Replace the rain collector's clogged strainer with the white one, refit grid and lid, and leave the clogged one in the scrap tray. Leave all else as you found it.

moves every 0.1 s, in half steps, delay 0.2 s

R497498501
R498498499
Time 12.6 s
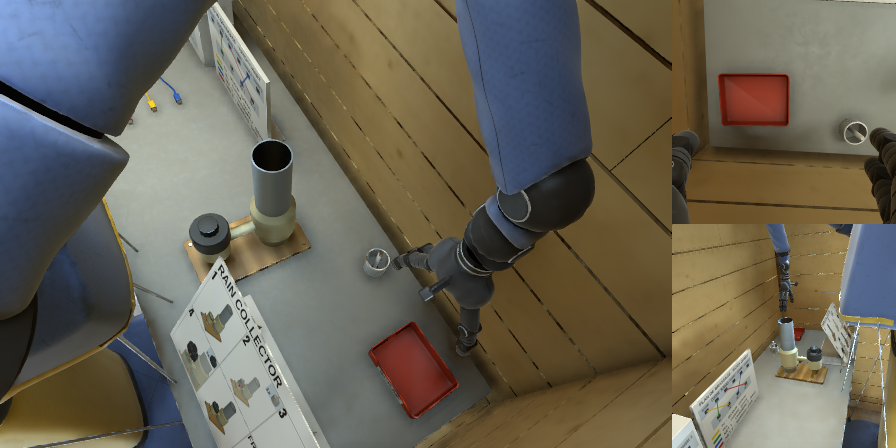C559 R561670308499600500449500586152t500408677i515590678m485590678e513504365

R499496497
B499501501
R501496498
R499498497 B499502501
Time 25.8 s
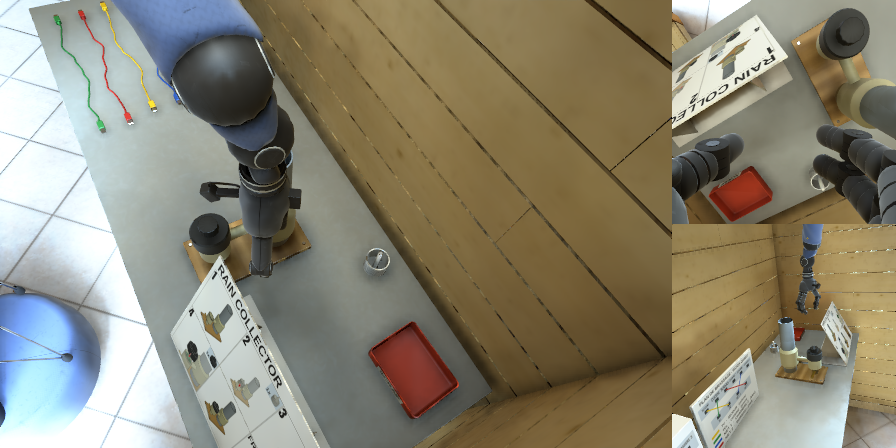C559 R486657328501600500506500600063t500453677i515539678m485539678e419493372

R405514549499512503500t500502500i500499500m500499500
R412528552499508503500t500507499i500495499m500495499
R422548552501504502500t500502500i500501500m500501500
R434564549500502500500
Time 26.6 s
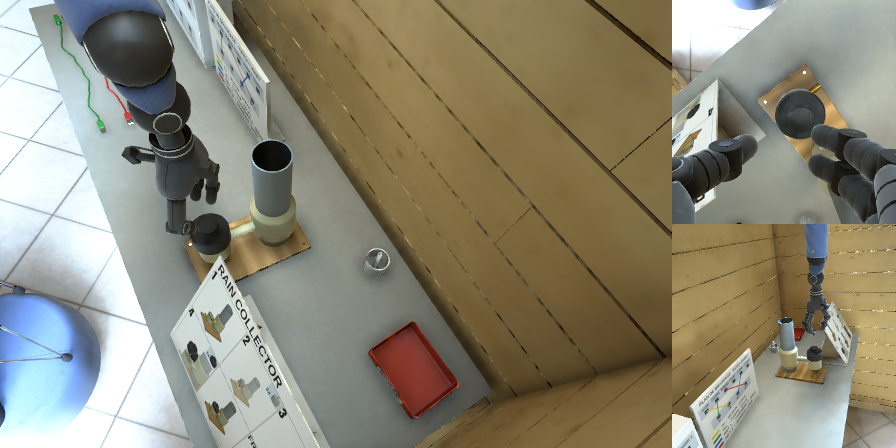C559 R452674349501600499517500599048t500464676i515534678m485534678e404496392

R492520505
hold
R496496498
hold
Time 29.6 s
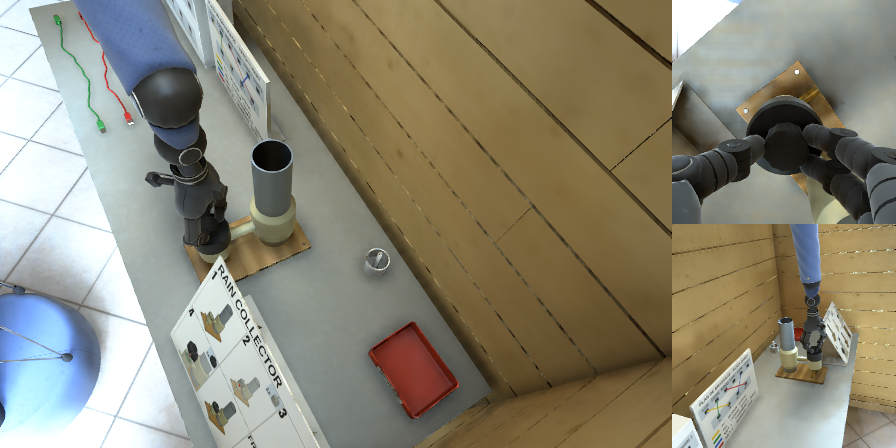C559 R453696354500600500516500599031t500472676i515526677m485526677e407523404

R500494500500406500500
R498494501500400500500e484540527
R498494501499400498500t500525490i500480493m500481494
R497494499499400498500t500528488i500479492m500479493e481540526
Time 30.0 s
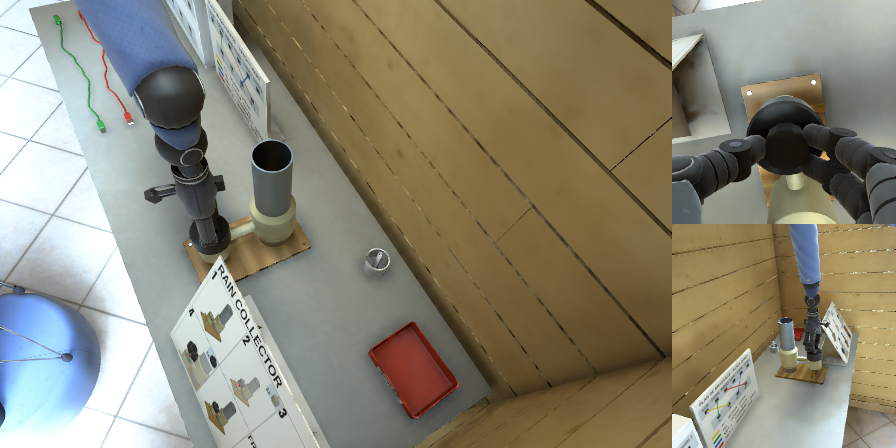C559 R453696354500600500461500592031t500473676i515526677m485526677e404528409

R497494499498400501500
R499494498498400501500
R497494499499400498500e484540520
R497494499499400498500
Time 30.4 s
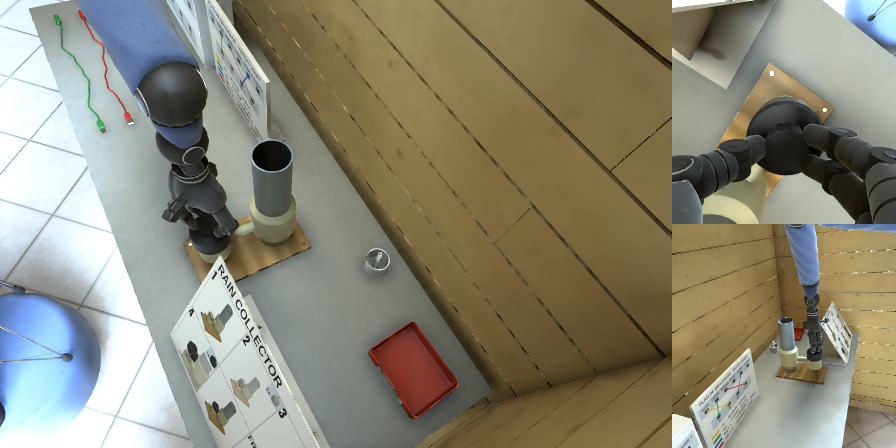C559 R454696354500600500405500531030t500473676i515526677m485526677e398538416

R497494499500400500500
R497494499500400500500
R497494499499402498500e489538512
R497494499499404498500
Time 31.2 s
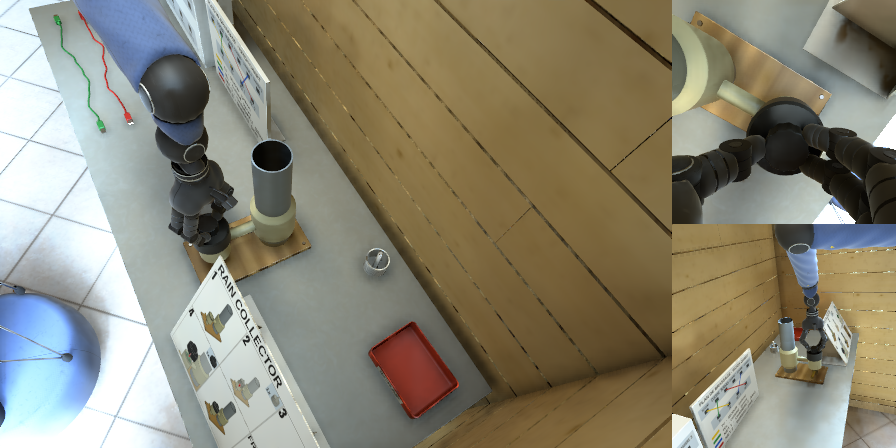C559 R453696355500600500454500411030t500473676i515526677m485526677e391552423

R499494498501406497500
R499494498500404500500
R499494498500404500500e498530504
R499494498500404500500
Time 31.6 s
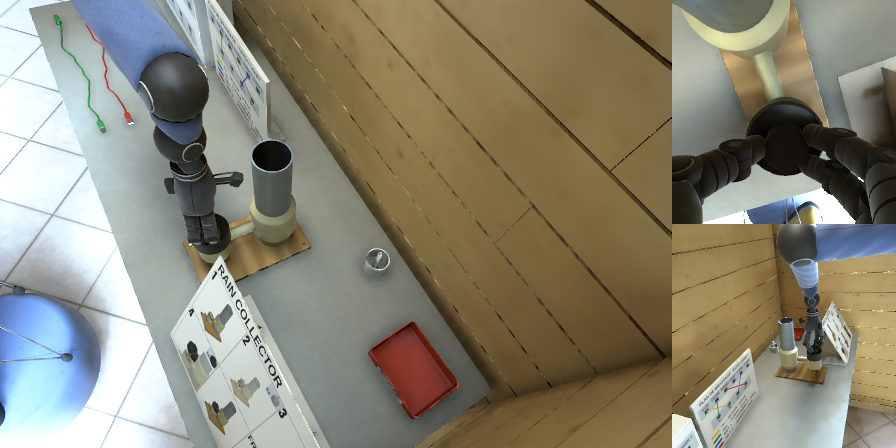C559 R453696355500600500524500403030t500473676i515526677m485526677e388560426

R499494498500406500500
R499494498500406500500e496532500
R499494498500406500500
R499494498502404499500e497524502
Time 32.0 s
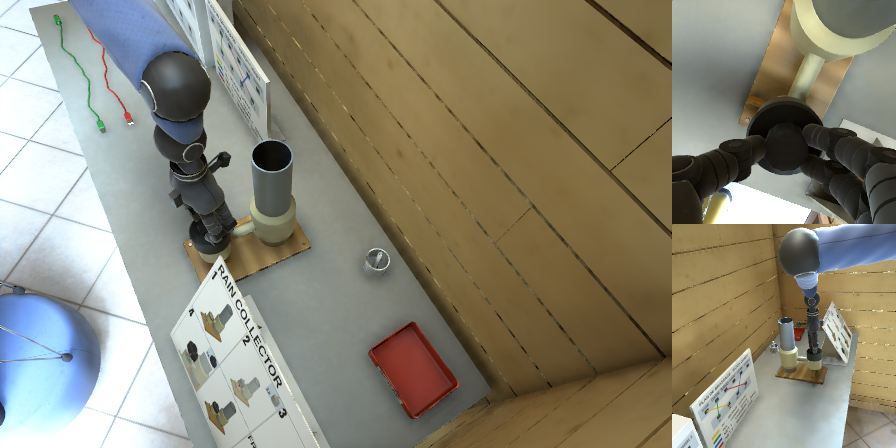C559 R453696354500600500582500443030t500473676i515526677m485526677e385567427

R500492500501426497500
R500494500500466500500
R500494500500492500500
hold
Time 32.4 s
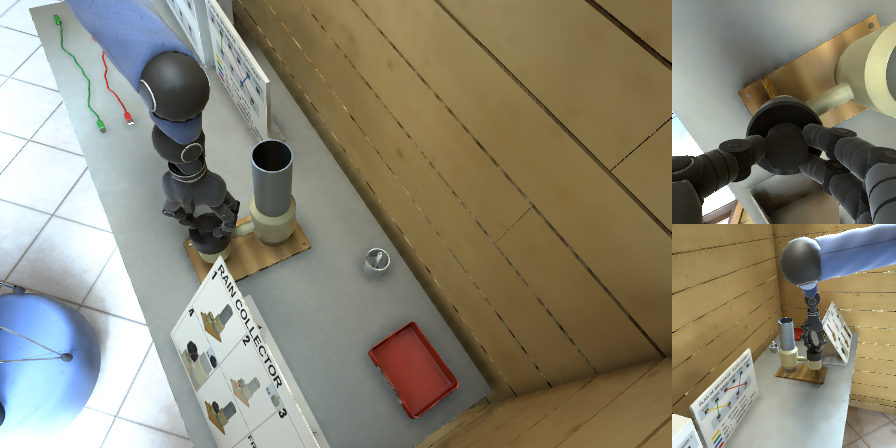C559 R453696354500600500600500500030t500473676i515526677m485526677e383573428

hold
Rt500514495i500489497m500489497
Rt500499500i500499500m500499500
Rt500499500i500501500m500501500
Rt500498500i500503500m500503500
Rt500498500i500504500m500504500
Rt500496500i500506500m500506500
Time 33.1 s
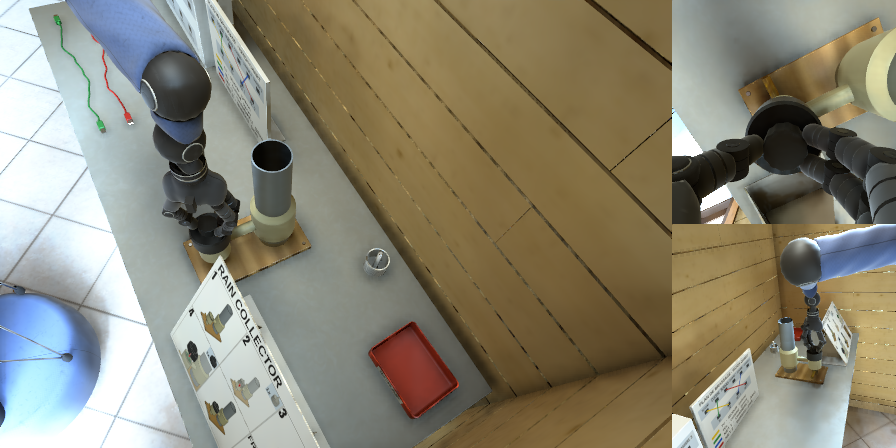C559 R453696354500600500600500500035t500470676i515527678m485527678e383572428

Rt500495500
Rt500497500
Ri500502500m500502500
hold
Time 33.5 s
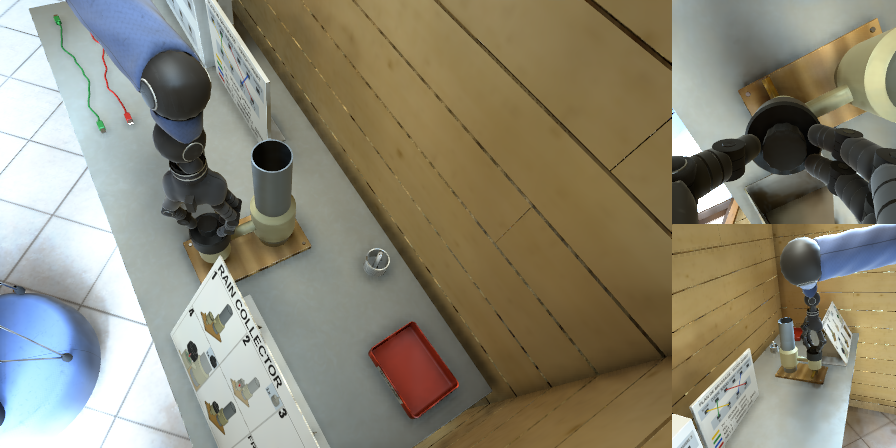C559 R453696354500600500600500500044t500466676i515532678m485532678e383572428

R497496499500522500500
R497496499500560500500
R497496499502586499500
R497496499502594499500e518472491
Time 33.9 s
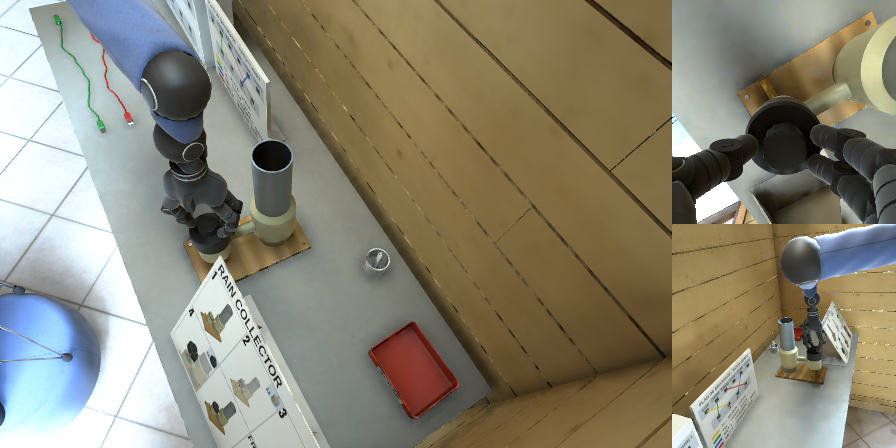C559 R453696354500600500598500479047t500465676i515534678m485534678e383571428

R499494498500596500500
R499494498500594500500
R497496499502594499500e515468493
R498496501502594499500
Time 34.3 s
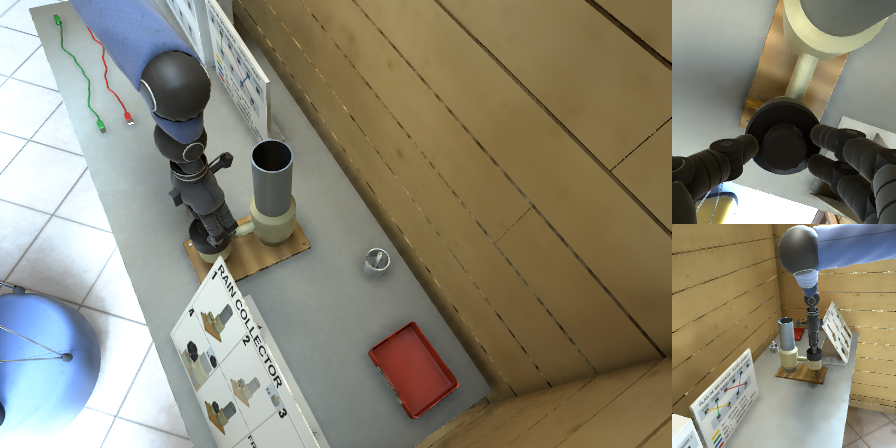C559 R453695354500600500560500420047t500465676i515534678m485534678e386564427

R497498499500594500500
R498500497500596500500
R500494500500594500500e517468486
R499494498500594500500
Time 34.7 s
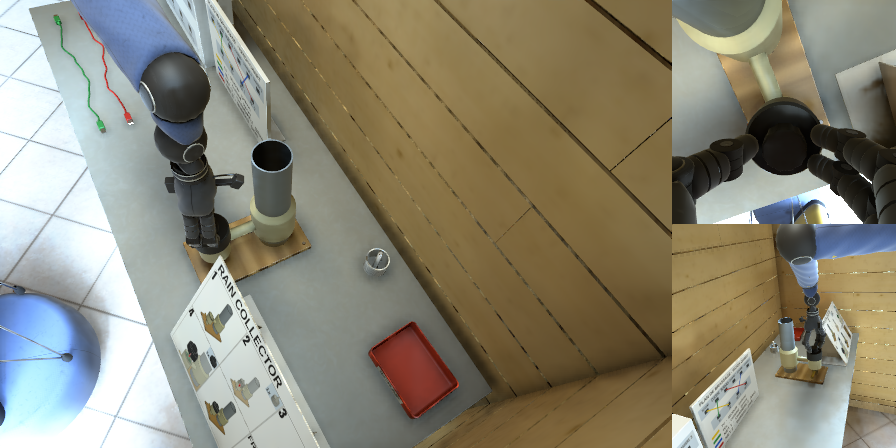C559 R453696355500600500492500400047t500465676i515534678m485534678e389557425

R497496499500594500500
R497494499499596498500e517468486
R498498497499598498500
R498496497502598499500
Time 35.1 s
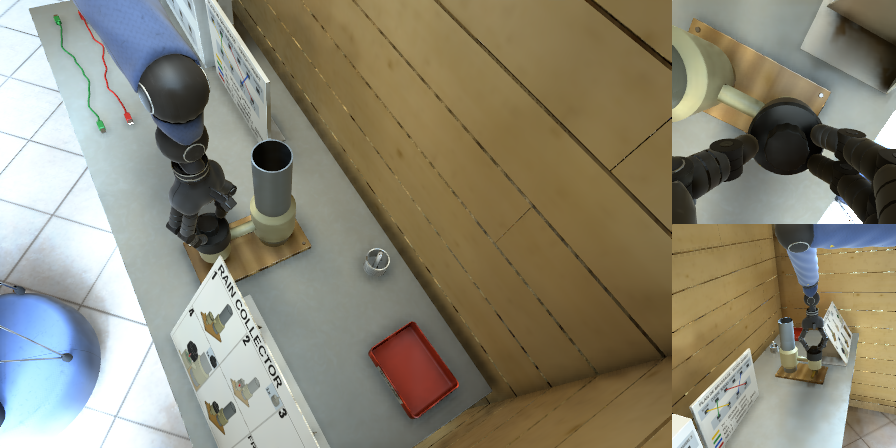C559 R454695355500600500435500424047t500465676i515534678m485534678e392551423

R496498498502598499500
R496496498500598500500e520466480
R497496499500598500500
R497496499500600500500
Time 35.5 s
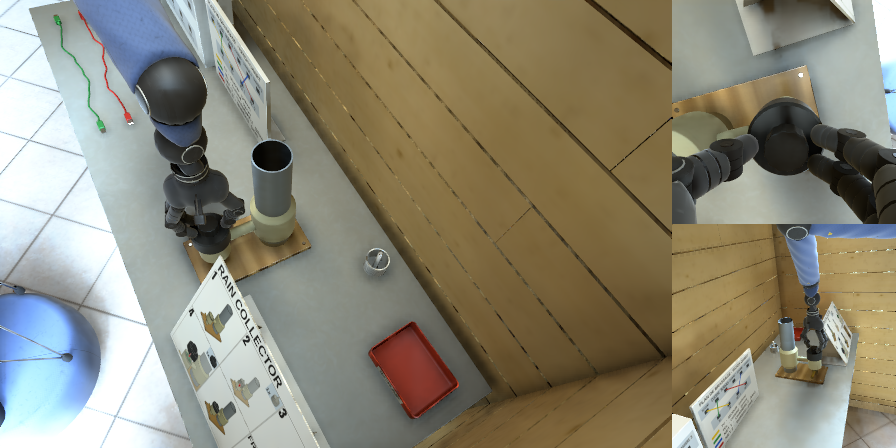C559 R454696354500600500400500499047t500465676i515534678m485534678e397541418

R496496498500600500500
R496496498500600500500e527468471
R497496499500598500500
R496496498500598500500
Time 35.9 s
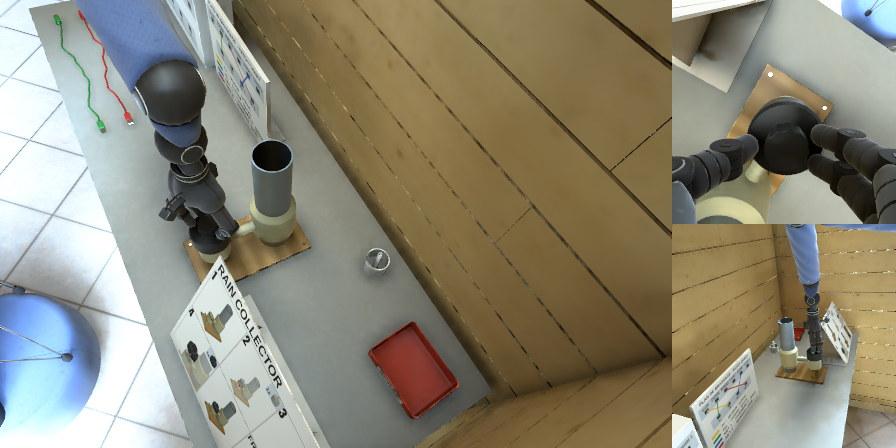C559 R453695354500600500427500568047t500465676i515534678m485534678e401533413

R496496498502598499500
R497496499502598499500e527472468
R496498498500590500500
R497496499500554500500
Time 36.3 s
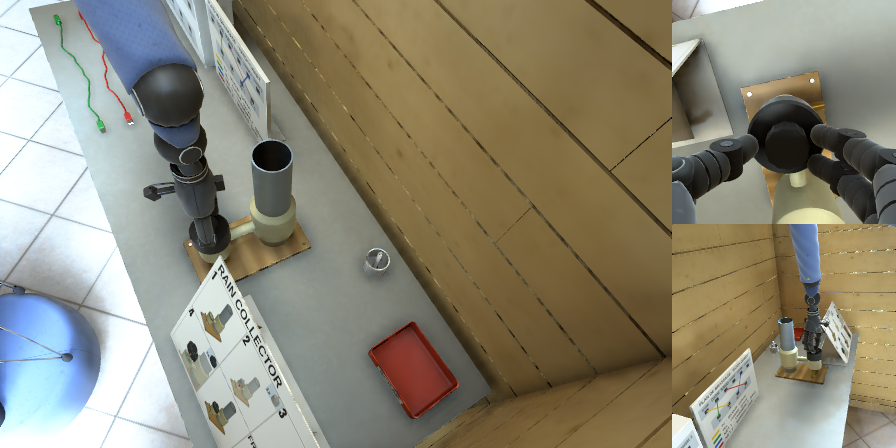C559 R453695354501600500484500599047t500465676i515534678m485534678e404527409

R496496500500518500500
hold
hold
Rt500504500i500496500m500496500
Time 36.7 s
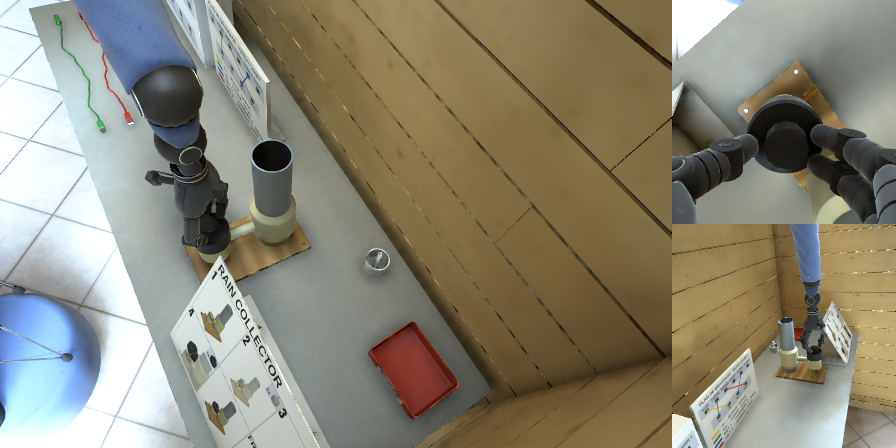C559 R453695354500600500518500598047t500465676i515534678m485534678e407523405

Rt500511500i500489500m500489500
Rt500506499i500495499m500495499
Rt500501500i500499500m500498500
Rt500506498i500495499m500496499
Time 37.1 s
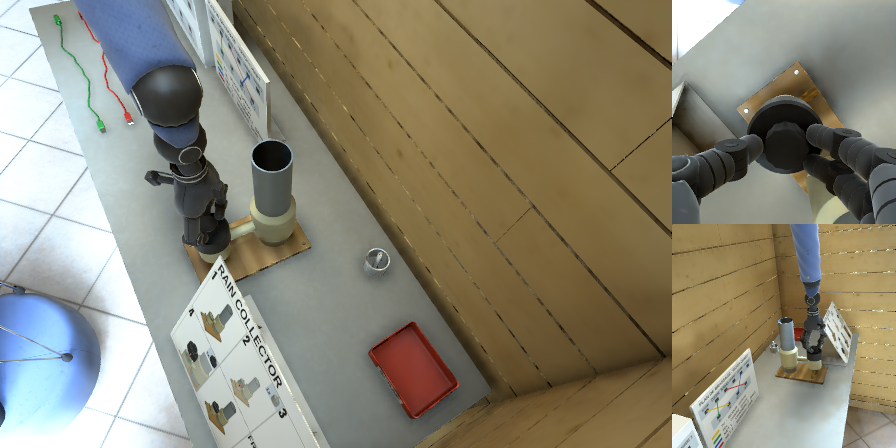C559 R453695354500600500517500598035t500471676i515528678m485528678e407523405

Rt500518494i500486496m500486496
Rt500528489i500478493m500479493
Rt500529488i500477492m500478492
R497496499500494500500
R497496499500460500500e498516508
R497496499499424498500
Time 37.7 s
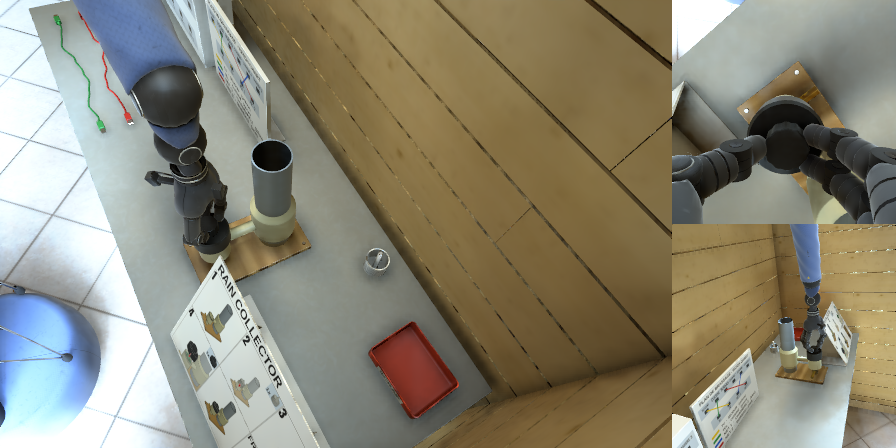C559 R453696354500600500517500599030t500473676i515527677m485526677e407523405

R498494501499406498500
R498494501500402500500
R497494499498400501500e486540523
R497494499498400501500
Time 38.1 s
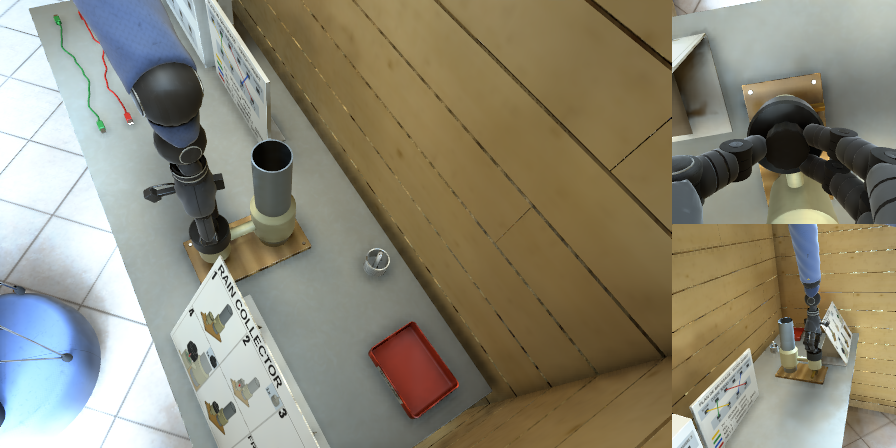C559 R453695354501600500461500592030t500473676i515527677m485526677e403528410

R497494499500400500500
R497494499499400498500
R497494499499400498500e486540519
R497494499500400500500
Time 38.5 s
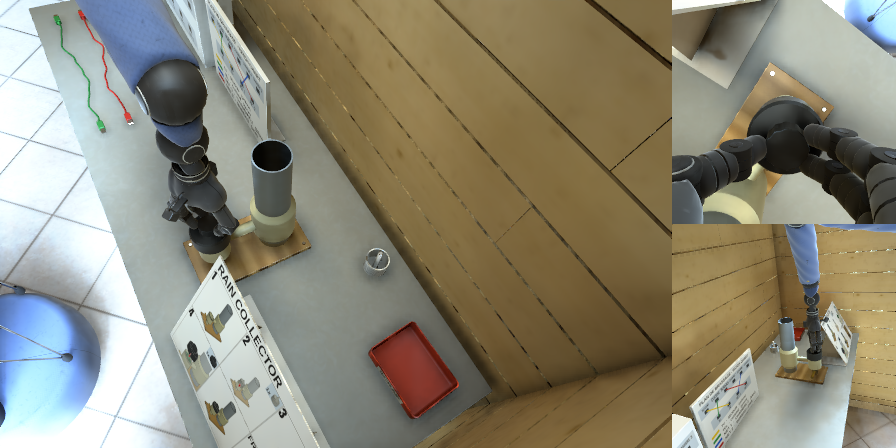C559 R454695354500600500405500531030t500473676i515527677m485526677e398538417

R496494498500402500500
R496494498499402498500
R496494498499400498500e487538513
R496494498500402500500
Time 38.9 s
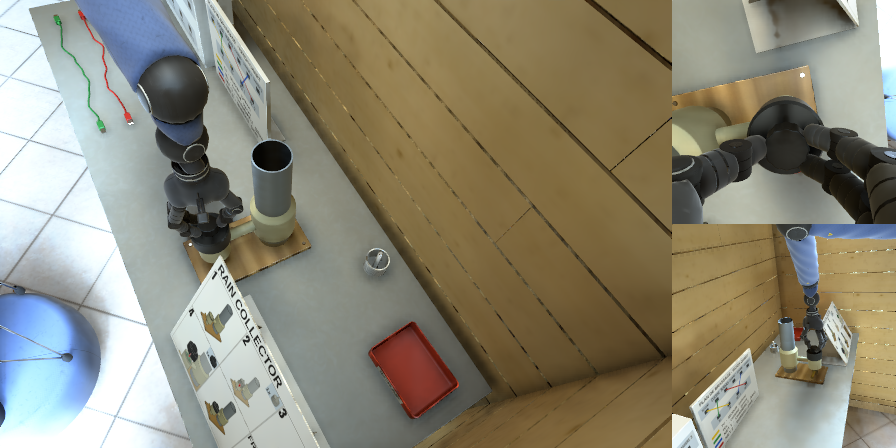C559 R453695355500600500410500457030t500473676i515527677m485526677e394546421

R496494498500404500500
R498494497499406498500
R498494497499406498500e491538508
R498494497500406500500
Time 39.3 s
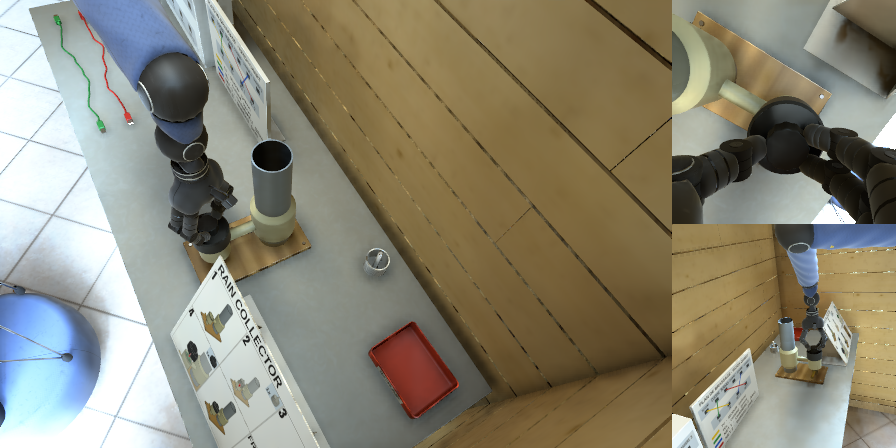C559 R453695355500600500454500411030t500473676i515527677m485526677e391552423

R498494497500406500500
R498494497499404498500
R498494497499404498500e494528506
R499494498500406500500
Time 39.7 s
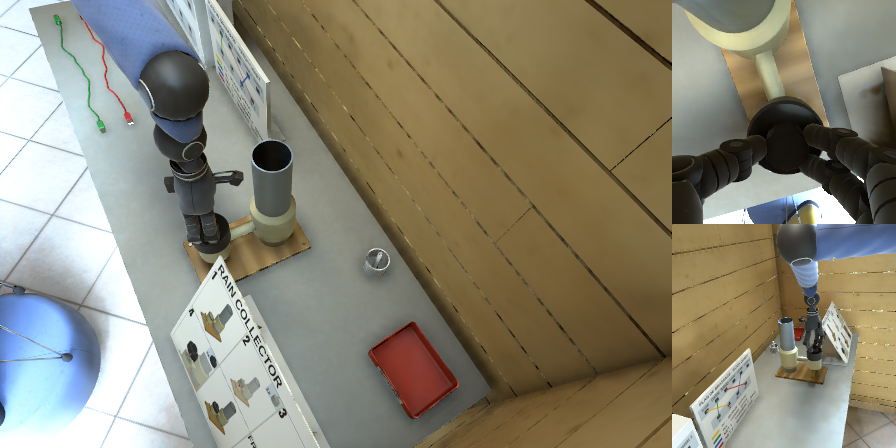C559 R453695355500600500533500405030t500473676i515527677m485526677e386562427

R501494497500406500500
R501494497500404500500
R501494497499404498500e494534502
R501494497499406498500
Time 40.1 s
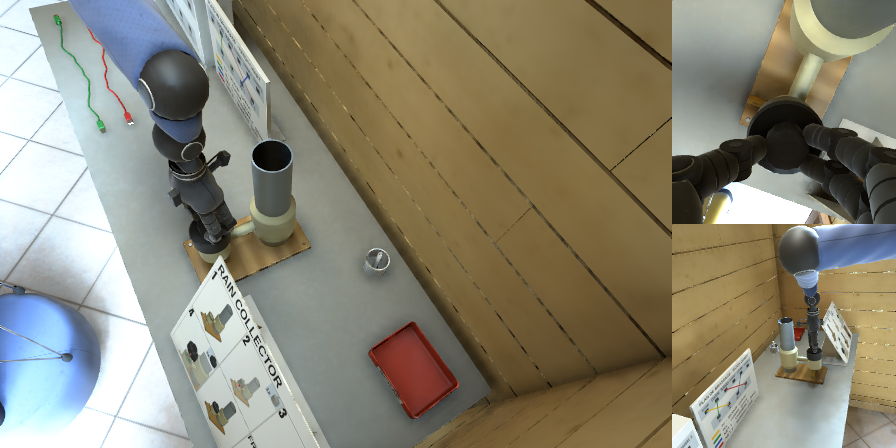C559 R452695354500600500582500443030t500473676i515527677m485526677e385566427

R500494500500428500500
R500494500500466500500
hold
hold
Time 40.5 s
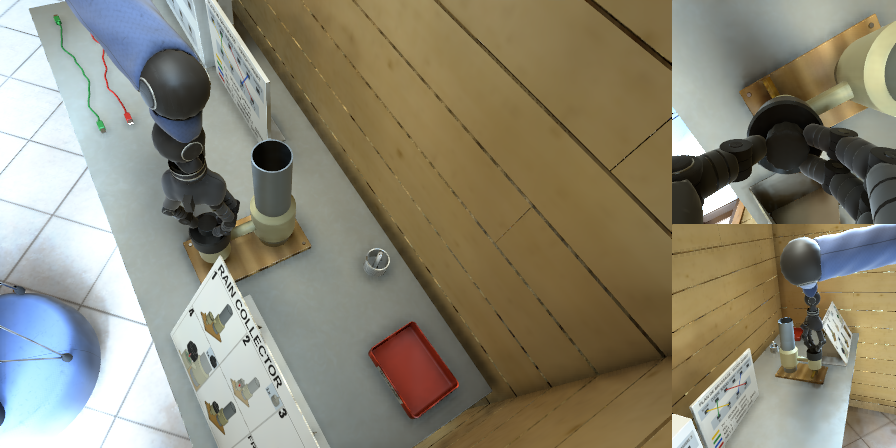C559 R452695354500600500600500499030t500473676i515527677m485526677e383572428

Rt500521492i500483495m500484495
R500494500502500499500t500507498i500494499m500494499
Rt500499500i500501500m500501500
Rt500498500i500502500m500502500
Rt500498500i500503500m500503500
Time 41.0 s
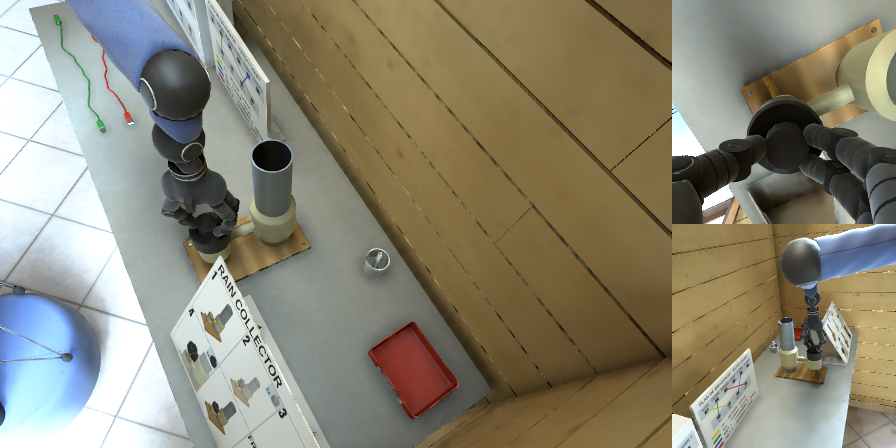C559 R453695354500600500600500501032t500472676i515527678m485526678e383573428

Rt500497500i500504500m500504500
Rt500495500i500504500m500505500
Rt500495500i500503500
Rt500497500i500502500m500503500
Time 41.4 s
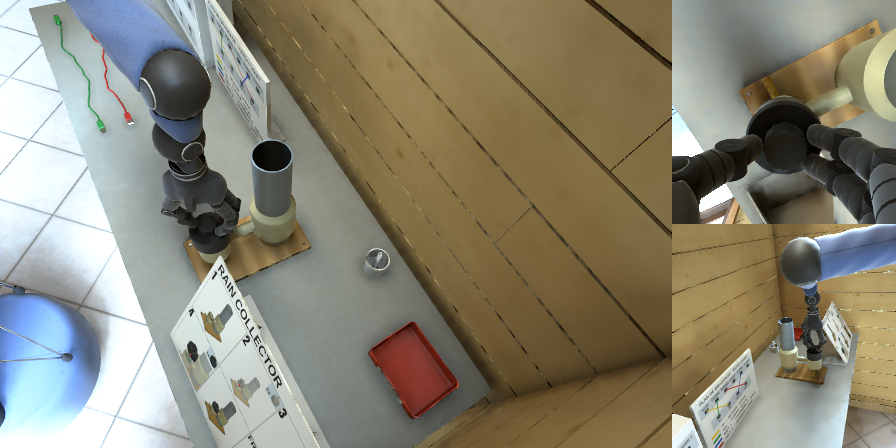C559 R453695354500600500600500500041t500467676i515532678m485531678e383572428

hold
R497496499500506500500i500501500
R497496499500540500500e508486497
R497496499500576500500
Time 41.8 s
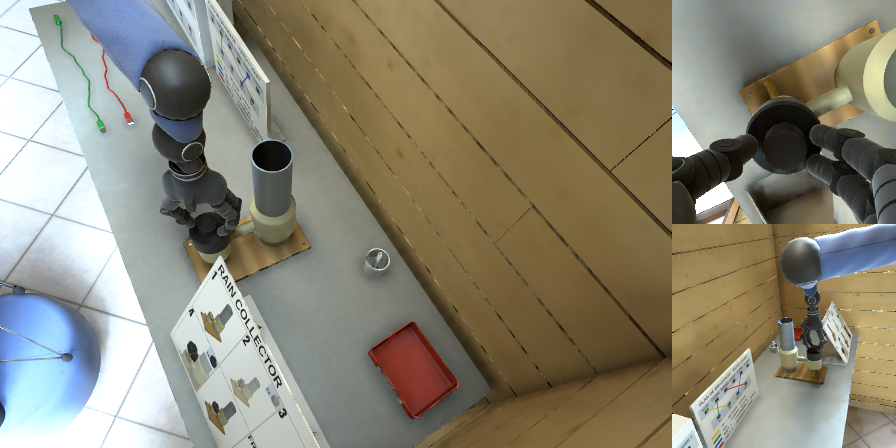C559 R453695354500600500600500500046t500465676i515533678m485533678e383572428

R497496499500592500500
R497496499500596500500
R499496498500596500500
R499496498502594499500e518468491
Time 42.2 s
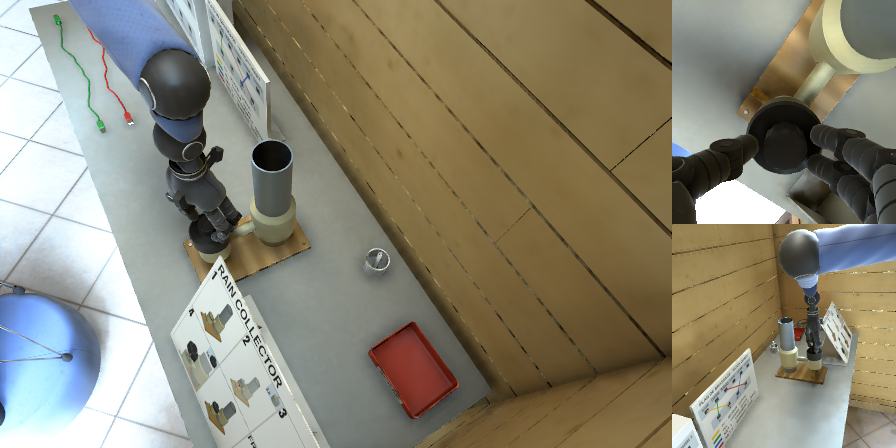C559 R453695354500600500584500446047t500465676i515534678m485534678e385568428

R498498501501594497500
R498496501499594498500e512468492
R497496499500594500500
R499494498500596500500
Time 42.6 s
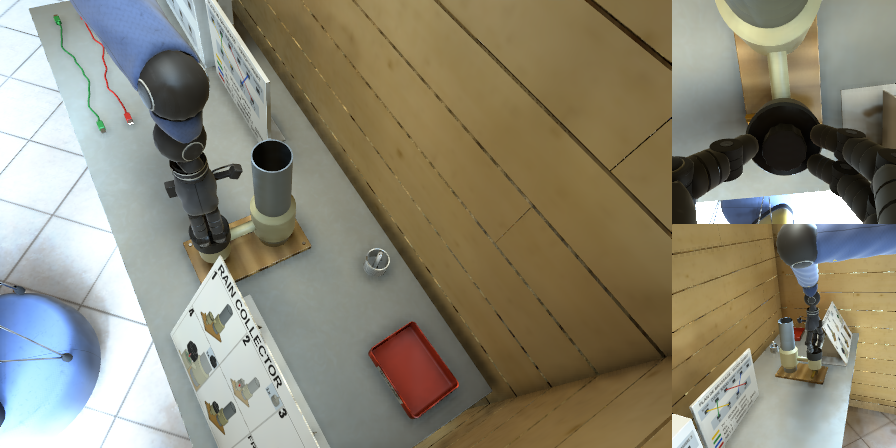C559 R453695355500600500519500402047t500464676i515534678m485534678e388559426

R498498497500594500500
R499496498502594499500e521472484
R497496499502596499500
R497496499500596500500e517468486
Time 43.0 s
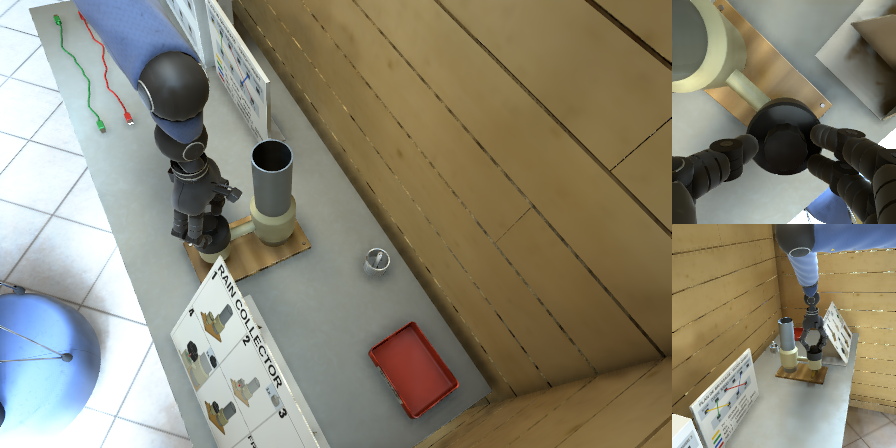C559 R453695354500600500449500414047t500464676i515534678m485534678e391552423

R498496497500596500500
R498496497500598500500
R496498498500600500500e520470480
R497496499500598500500
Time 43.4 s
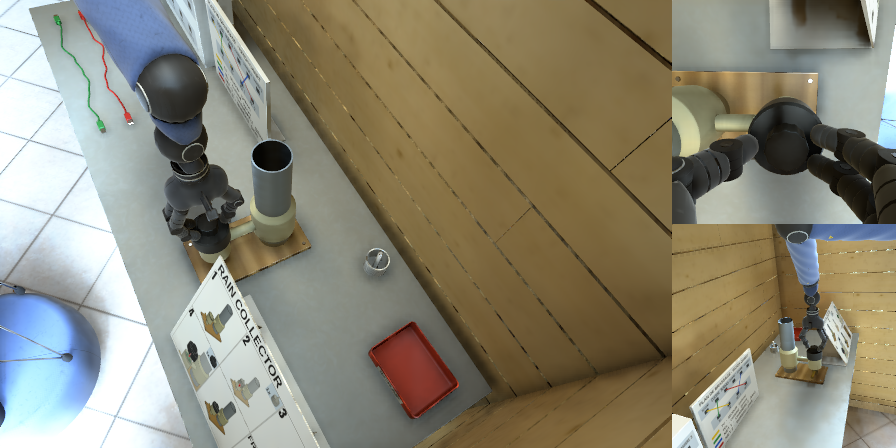C559 R453695354500600500404500471047t500464676i515534678m485534678e395544420

R496496498500598500500
R496496498500600500500e522468479
R496498498500600500500
R499496498500600500500
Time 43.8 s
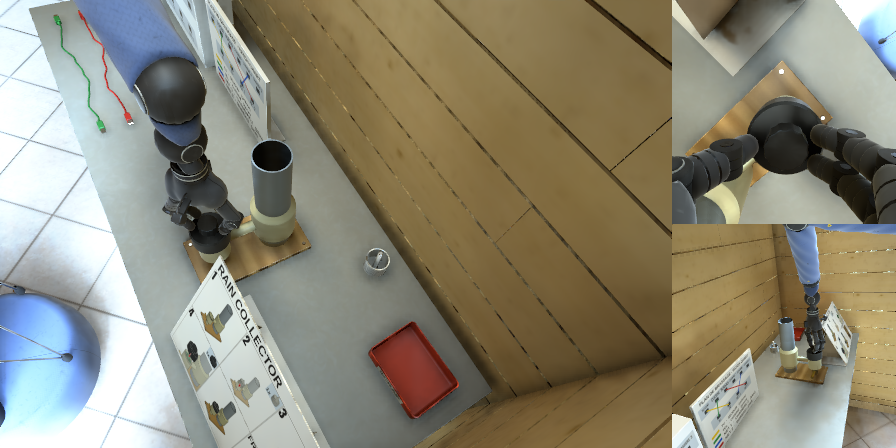C559 R453695354500600500407500536047t500464676i515534678m485534678e398538417

R497496499500598500500e523470473
R497496499500598500500
R494496499500598500500
R496496498500596500500e526470469
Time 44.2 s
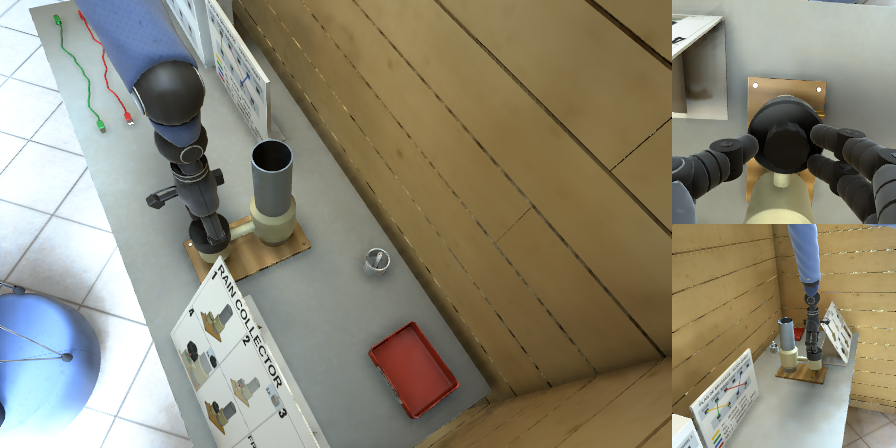C559 R453695354500600500466500594047t500464676i515534678m485534678e403528410

R494496499500574500500
R497496499499534498500
hold
R496496500500500500500
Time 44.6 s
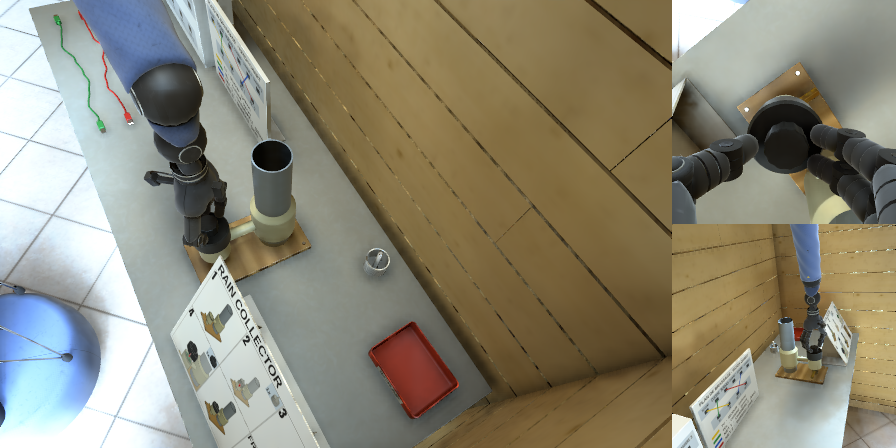C559 R453695354500600500517500598047t500464676i515534678m485534678e406523405

R497496499
Rt500508500i500492500m500492500
Rt500502500i500498500m500499500
Rt500511497i500491498m500492498
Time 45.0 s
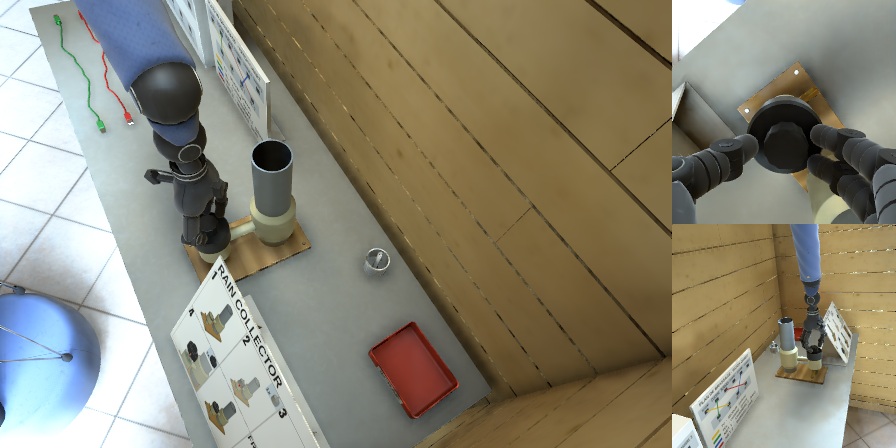C559 R453695354500600500518500598046t500465676i515534678m485533678e406523405

Rt500504500i500495500m500496500
Ri500501501
Rt500504499i500496499m500498500
Rt500516495i500487496m500489497
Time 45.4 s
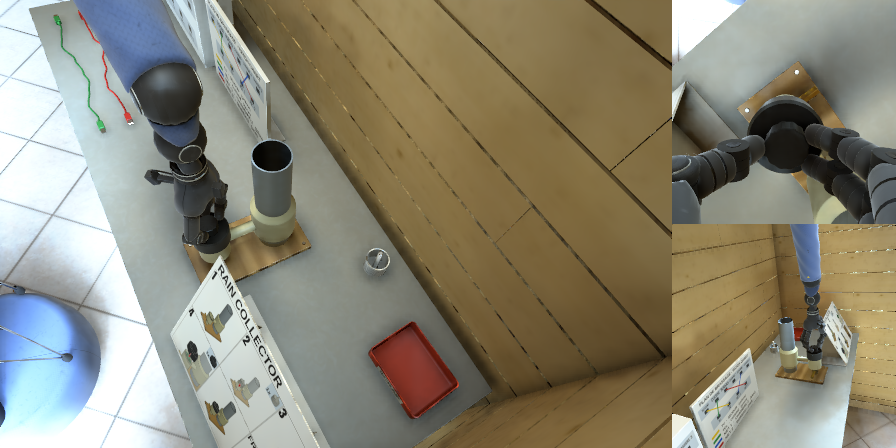C559 R453695354500600500517500598035t500471676i515529678m485528678e406523405

Rt500524490i500480493m500483494
R497498499500478500500t500518493i500485495m500487495
R497498499500440500500t500519493i500483495m500485495
R497496499500412500500t500520493i500482495m500484496
R498496501500402500500t500523491i500480494m500482495e484538527
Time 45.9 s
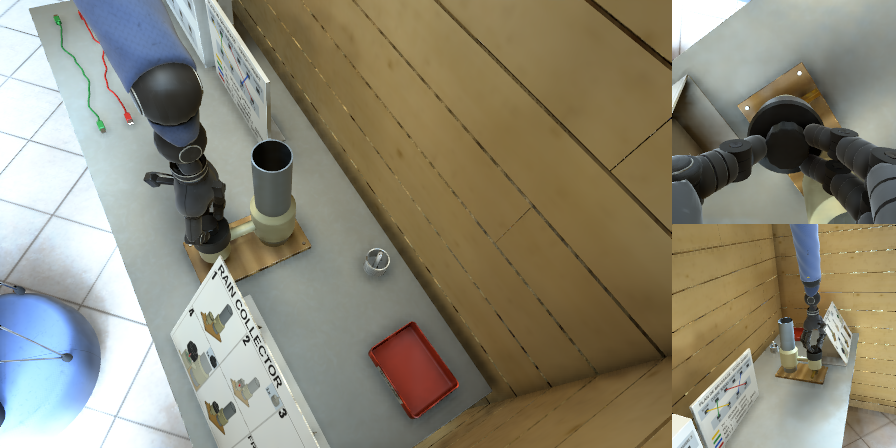C559 R453695354500600500497500600031t500473675i515527677m485526677e405525407

R496496500500400500500t500527489i500477492m500479493
R497496499500400500500t500528488
R497496499499400498500e485542521
R497496499499402498500
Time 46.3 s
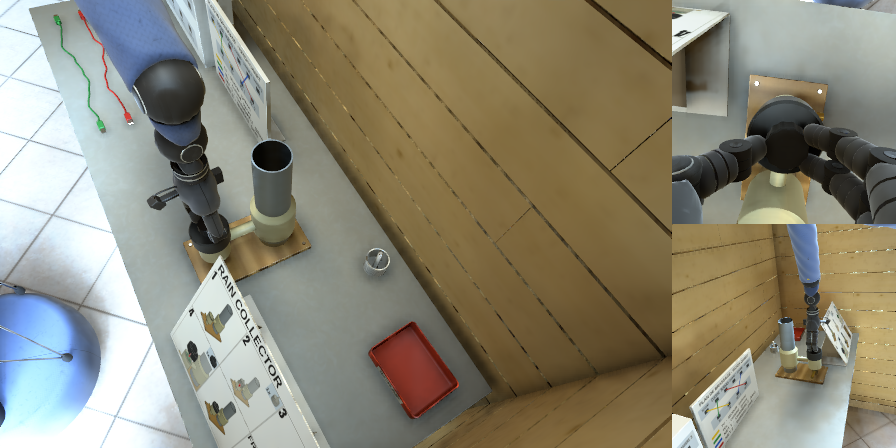C559 R454695354500600500436500577030t500473675i515526678m485526677e402531412

R497496499500402500500
R496496498500400500500
R496496498499400498500e484542520
R494496499497400499500
